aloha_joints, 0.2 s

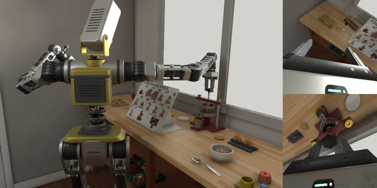R joints 58 83 -37 53 -106 104 -135, 321 -690 257, 0 0 -100, 98 19 0, 57. L joints 56 48 -21 112 -108 87 7, 515 214 380, 63 -44 -64, -58 -82 0, 110. Torso joints 457. Base. Camera -1103 -179 551, 97 -5 -22, -5 -100 0
[0.969, 0.832, -0.361, 1.958, -1.891, 1.515, 0.130, 1.00, 1.019, 1.448, -0.647, 0.919, -1.858, 1.823, -2.356, 0.52, 0.457, 0.000, 0.000, 0.000]

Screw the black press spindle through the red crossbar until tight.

[0.969, 0.832, -0.361, 1.958, -1.891, 1.515, 0.130, 1.00, 1.019, 1.448, -0.647, 0.919, -1.858, 1.823, -2.356, 0.28, 0.457, 0.000, 0.000, 0.000]
